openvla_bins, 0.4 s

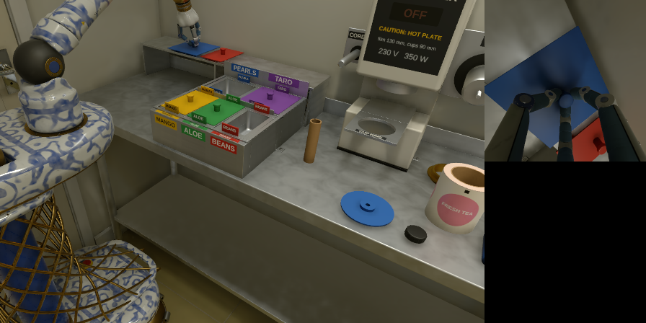R -205 -506 1430, 14 63 77, 99 -4 -14, 14, tips 0 -15 146, 14 9 147, -12 8 146. Base. Camera 1425, 5 -83 -56

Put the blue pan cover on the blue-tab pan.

125 112 102 128 128 128 0 128 130 126 126 126 126 130 127 126 128 128 128
